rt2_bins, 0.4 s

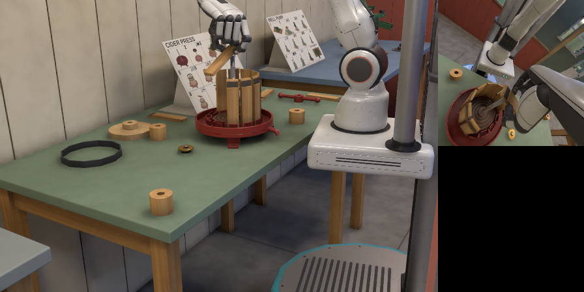R 467 -22 1023, -1 6 -100, -92 39 3, 17, tips 24 39 154, 25 92 157, 9 64 89, -15 61 79, -31 60 72. Base. Camera -25 1487 1302, 31 -89 -34, -95 -32 -3

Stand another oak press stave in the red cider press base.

0 129 130 117 128 128 128 229 127 127 128 128 129 128 128 127 132 128 127 131 128 126 131 128 128 128
